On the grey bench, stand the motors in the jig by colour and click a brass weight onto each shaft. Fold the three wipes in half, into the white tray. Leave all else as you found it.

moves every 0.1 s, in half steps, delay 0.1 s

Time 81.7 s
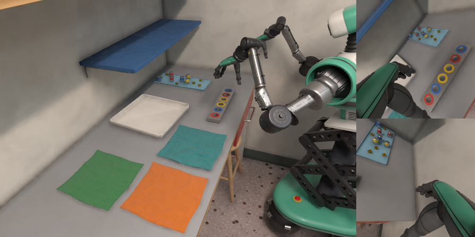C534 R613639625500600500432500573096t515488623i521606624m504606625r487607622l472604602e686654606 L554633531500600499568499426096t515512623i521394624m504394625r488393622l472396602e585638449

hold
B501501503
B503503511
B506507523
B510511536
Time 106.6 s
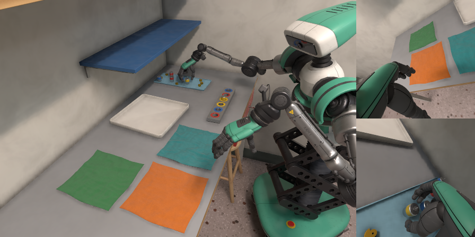C534 R504680632500600500402500482047t515516624i524578625m506578625r490540566l479539559e599647599 L539633402501600500600499497096t515512623i521394624m504394625r488393622l472396602e619638367

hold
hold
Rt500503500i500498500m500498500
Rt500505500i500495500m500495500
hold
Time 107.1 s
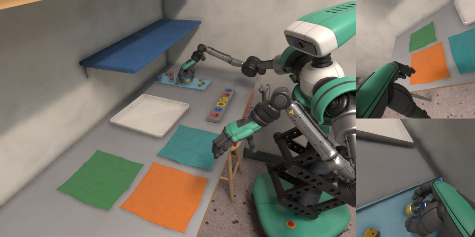C534 R504680632500600500402500482043t515518624i524576625m506576625r490540566l479539559e599647599 L539633402501600500600499497096t515512623i521394624m504394625r488393622l472396602e619638367

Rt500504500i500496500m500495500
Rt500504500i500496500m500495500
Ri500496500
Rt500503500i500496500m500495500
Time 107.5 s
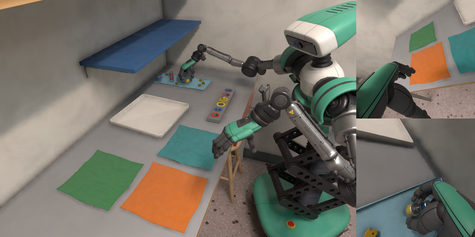C534 R504680632500600500402500482032t515522624i524570625m506570625r490540566l479539559e599647599 L539633402501600500600499497096t515512623i521394624m504394625r488393622l472396602e619638367

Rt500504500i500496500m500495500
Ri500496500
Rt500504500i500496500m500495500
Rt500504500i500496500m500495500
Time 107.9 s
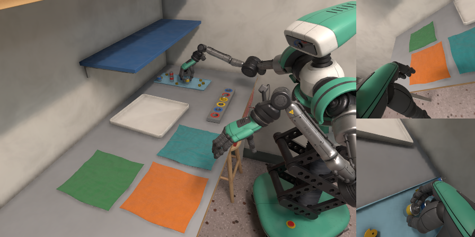C534 R504680632500600500402500482024t515526624i524566625m506565625r490540566l479539559e599647599 L539633402501600500600499497096t515512623i521394624m504394625r488393622l472396602e619638367

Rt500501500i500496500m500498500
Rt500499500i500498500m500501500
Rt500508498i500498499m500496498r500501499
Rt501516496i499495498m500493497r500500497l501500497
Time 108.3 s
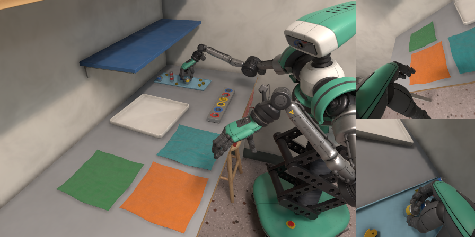C534 R504680632500600500402500482023t515526624i524564625m506563625r490540566l479539559e599647599 L539633402501600500600499497096t515512623i521394624m504394625r488393622l472396602e619638367

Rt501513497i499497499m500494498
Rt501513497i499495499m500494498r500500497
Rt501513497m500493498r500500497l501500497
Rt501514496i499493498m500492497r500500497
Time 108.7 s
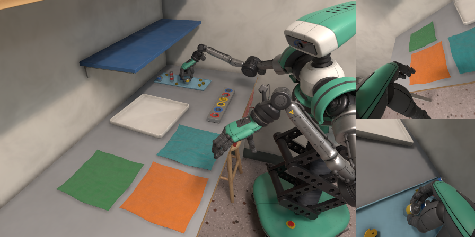C534 R504680632500600500402500482020t515528624i524564625m506563625r490540562l479539556e599647599 L539633402501600500600499497096t515512623i521394624m504394625r488393622l472396602e619638367

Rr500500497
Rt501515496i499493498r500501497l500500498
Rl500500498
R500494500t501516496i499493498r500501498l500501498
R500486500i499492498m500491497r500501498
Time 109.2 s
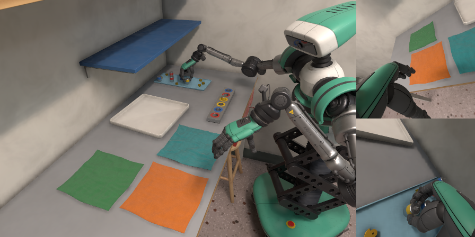C534 R504680632500600500402500482020t515528624i524564625m506563625r490540559l479539553e599647599 L539633402501600500600499497096t515512623i521394624m504394625r488393622l472396602e619638367

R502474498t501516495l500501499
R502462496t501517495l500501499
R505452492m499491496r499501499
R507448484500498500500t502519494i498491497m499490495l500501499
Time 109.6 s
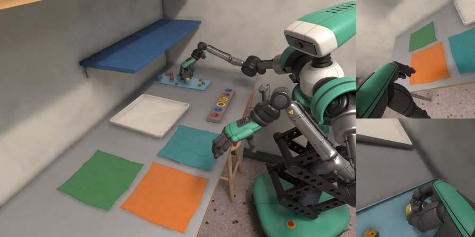C534 R504675631500600500402499482020t515528624i524564625m507563626r490541557l479540552e598646599 L539633402501600500600499497096t515512623i521394624m504394625r488393622l472396602e619638367

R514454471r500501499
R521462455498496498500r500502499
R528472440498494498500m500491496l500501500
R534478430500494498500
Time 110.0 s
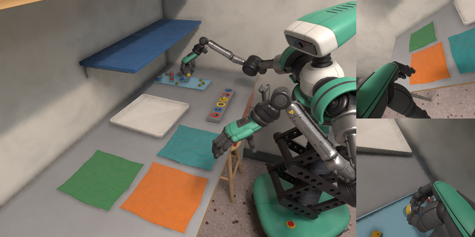C534 R508666625500600500402500480019t516528624i524563625m506562625r490543556l478541551e602649601 L539633402501600500600499497096t515512623i521394624m504394625r488393622l472396602e619638367

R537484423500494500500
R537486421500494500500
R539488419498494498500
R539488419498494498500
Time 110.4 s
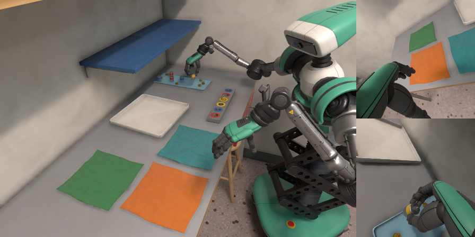C534 R515663610500600501403500477020t516528624i524563625m506562625r490543556l478542551e610656601 L539633402501600500600499497096t515512623i521394624m504394625r488393622l472396602e619638367

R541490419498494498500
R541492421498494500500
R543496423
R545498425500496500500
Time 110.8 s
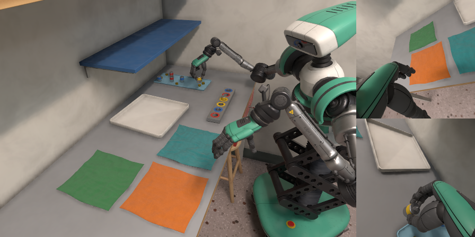C534 R524661595499600500404499474020t516528624i524563625m506562625r490543556l478542551e616661601 L539633402501600500600499497096t515512623i521394624m504394625r488393622l472396602e619638367

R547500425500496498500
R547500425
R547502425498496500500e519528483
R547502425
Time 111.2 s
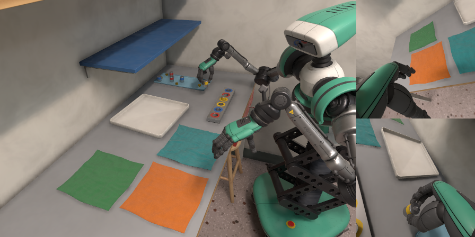C534 R533661580499600501404500472020t516528624i524563625m506562625r490543556l478542551e621666599 L539633402501600500600499497096t515512623i521394624m504394625r488393622l472396602e619638367

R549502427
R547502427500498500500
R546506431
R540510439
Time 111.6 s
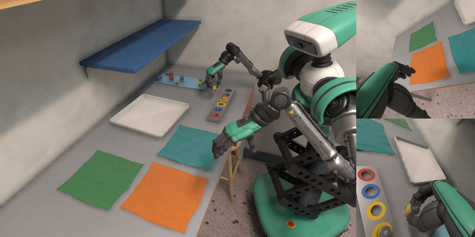C534 R543661566498600500404498471020t516528624i524563625m506562625r490543556l478542551e625670596 L539633402501600500600499497096t515512623i521394624m504394625r488393622l472396602e619638367

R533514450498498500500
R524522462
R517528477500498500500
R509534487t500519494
